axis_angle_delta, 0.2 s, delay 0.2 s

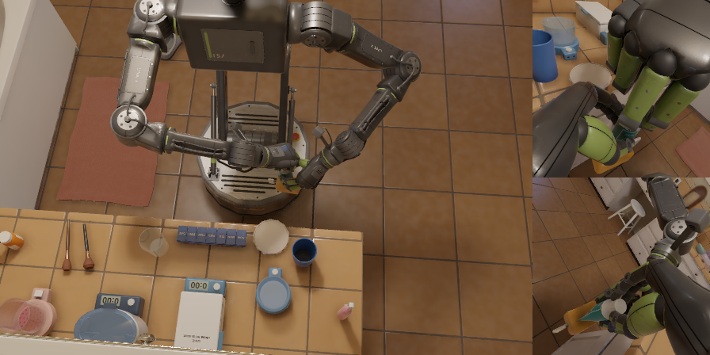R 344 155 121, 6 11 -99, -49 87 7, 13, tips 14 32 124, 24 58 125, 6 61 125, -10 42 57, -22 42 51. L 350 165 68, -23 -68 -70, -96 29 4, 21, tips 15 -27 124, 23 -63 126, 5 -63 125, -10 -43 56, -22 -42 51. Camera 905 181 1474, -36 -5 -93, -8 100 -3

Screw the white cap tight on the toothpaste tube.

right position: -0.2 0.0 0.0; rotation: 0.06 0.13 -0.99 27.6; gripper: 0.0; thumb: 0.4 2.2 -0.9; index: -0.3 -1.2 -0.5; middle: -0.1 -1.2 -0.6; ring: -0.1 0.1 -0.1; little: 0.0 0.0 0.0
left position: 0.0 0.1 0.1; rotation: 0.58 -0.80 0.15 0.1; gripper: 0.6; thumb: 0.4 -3.0 -1.1; index: -0.2 1.8 -0.6; middle: 0.0 1.4 -0.6; ring: 0.0 0.1 0.1; little: 0.0 0.0 0.0
